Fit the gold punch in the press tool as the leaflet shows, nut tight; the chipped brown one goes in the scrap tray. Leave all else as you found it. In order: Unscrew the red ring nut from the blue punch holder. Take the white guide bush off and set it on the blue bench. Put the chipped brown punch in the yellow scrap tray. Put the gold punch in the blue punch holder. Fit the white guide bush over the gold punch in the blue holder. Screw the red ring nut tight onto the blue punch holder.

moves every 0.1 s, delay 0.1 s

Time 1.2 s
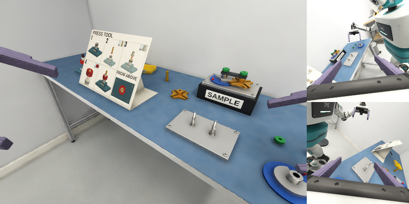C533 R562554303414544527509463592128e623574229 L449532300593536504490537408128e367568257

hold
R500498500 L500498500
R500494500e500494500 L500494500e500494500
R500488500e500487500 L500488500e500488500
R500482500e500482500 L500483500e500482500
R500478500e500479501 L500478500e499478500
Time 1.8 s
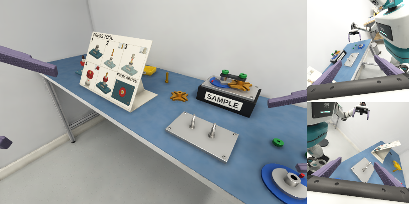C533 R562553303414544527509463592128e624574229 L449531300593536504490537408128e367567257

R500475500e501477502 L500474500e499475501
R500477500e501478501 L500477500e499477501
R500480500e500480500 L500480500e500480500
R500481500e500481499 L500481500e500481500
R500482500e500482500 L500481500e500482500
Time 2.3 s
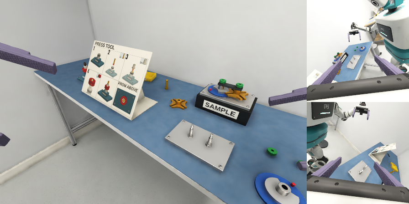C533 R562552303414544527510463592128e624573230 L449530300593536504490537408128e366566257

R500482500e500482500 L500482500e500483500
R500482500e499482500 L500483500e501483500
R500480500e500480500 L500480500e500480500
R500481500e500481500 L500480500e500480500
R500481500e500481500 L500481500e500481500
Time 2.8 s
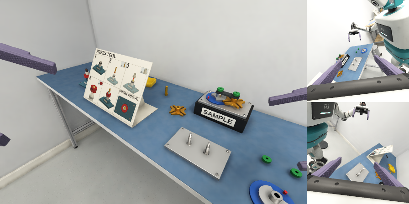C533 R562552303414544527509463592128e624574230 L449530300593536504490537408128e366567257

R500482500e500481499 L500482500e501482500
R500480500e500480500 L500480500e500480500
R500480500e500480500 L500481500e500480500
R500481500e500481500 L500481500e500481500
R500483500e500482499 L500482500e501483500
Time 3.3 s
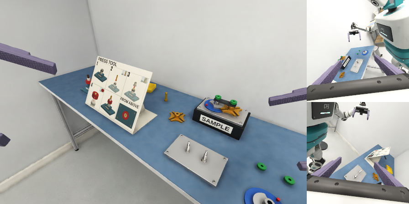C533 R562552303414544527509463592128e624573230 L449530300593536504490537408128e366566257

R500486500e499484498 L500486500e502486499
R500491500e498490498 L500492500e502491498
Re499496499
hold
hold
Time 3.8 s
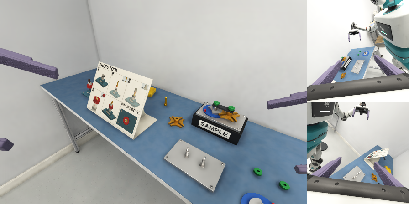C533 R562554303414544527509463592128e623574229 L449532300593536504490537408128e367568256

R500499500
hold
R499499502499502500460
R499499505497506500460
R498499509496510500460
R497499511495513500500
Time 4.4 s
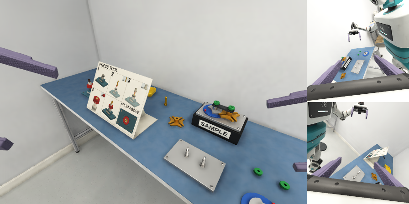C533 R562554305416545531515466593128e624573228 L449532300593536504490537408128e367568256

R497499512494514500500
R497498513493516500460
R497498514493517500463
R497498514493517501500
R497498514493517501500
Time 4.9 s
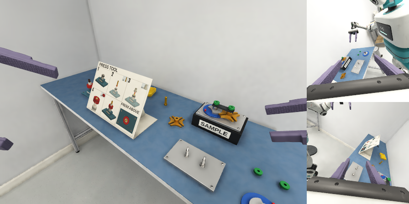C533 R560553312428550548542477588055e627567224 L449532300593536504490537408128e367568256

R497499514493517500500
R498499514493517500500
R498498514492517501500
R497498513492517501500
R497499513493517500500
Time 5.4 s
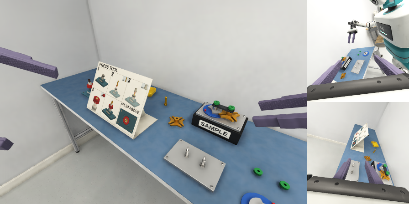C533 R559553320445558561569490572055e629557229 L449532300593536504490537408128e367568256

R498499513493517500500
R498499512493517500500
R498499512492517500500
R498499512492517500500
R498499512493517500500
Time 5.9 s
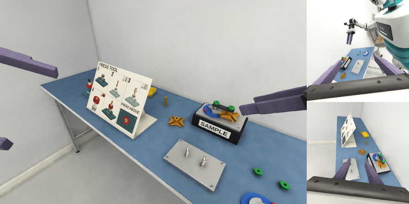C533 R558552326466567566588498547055e624555247 L449532300593536504490537408128e367568256

R498499511493517500500
R498500510493517500500
R498500511493517500500e482485529
R497499511492517500500e485476524
R497498510492517500500e488471519
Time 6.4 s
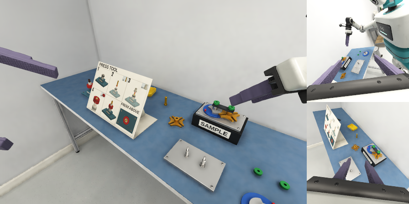C533 R557552333488576564599503516055e615547264 L449532300593536504490537408128e367567256

R497499510493517500500e487471516 Le500501500
R497499510493517500500e486473515
R498499509493517500500e485472513
R497499509493517500500e484470511
R497499509493516500500e483472510
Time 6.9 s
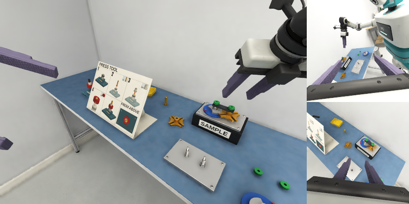C533 R556551338507585553598503482055e607530272 L449532300593536504490537408128e367567257

R497498508493514500500e483477509
R498499507494513501500e483480508
R498499506496512500500e485481505
R498499504497509500500e488486504
R499499502e495492501
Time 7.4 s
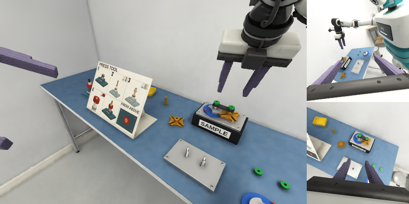C533 R554551342519590539590500457055e598519276 L449532300593536504490537408128e367567256

hold
hold
hold
B501500501
B503500506
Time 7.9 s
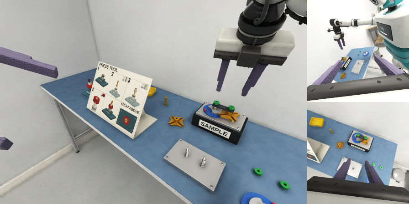C533 R554551343519590538590500456055e598519276 L449532300593536504490537408128e367568256

B507500513
B511500521
B515500528
R499500501 B519501535
B523501542
